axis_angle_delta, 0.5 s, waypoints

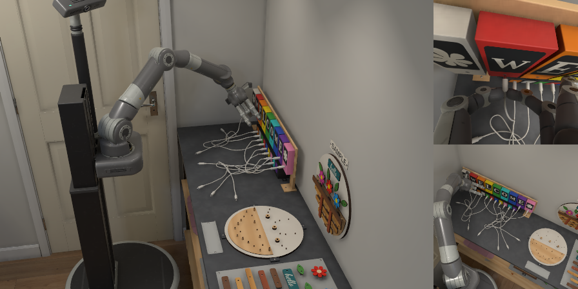R 751 371 980, 55 -8 -83, 1 -99 10, 4, tips 0 -16 158, 30 114 166, 0 11 161, -30 123 159. Base. Camera 216 -1889 2144, 13 85 -50, 99 -16 -1

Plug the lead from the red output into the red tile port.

position: -0.2 0.2 0.0; rotation: -0.20 0.28 0.94 0.3; gripper: 0.0; thumb: 0.0 1.0 -0.7; index: 0.0 1.3 -1.1; middle: 0.0 -1.5 -0.9; ring: 0.0 0.5 -0.5
base: 0.0 0.0 0.0
